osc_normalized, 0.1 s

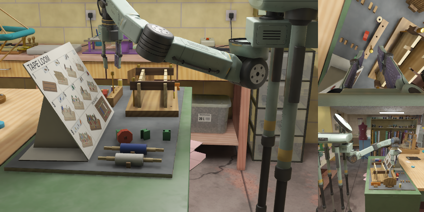R 728 -133 1031, 3 -9 -100, -87 -50 2, 35. Base. Camera 400 1306 1306, 9 -95 -29, -100 -10 0

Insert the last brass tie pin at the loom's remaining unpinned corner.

[-0.001, 0.002, -0.003, 0.000, 0.000, 0.000, 0.41, 0.000, 0.000, 0.000]
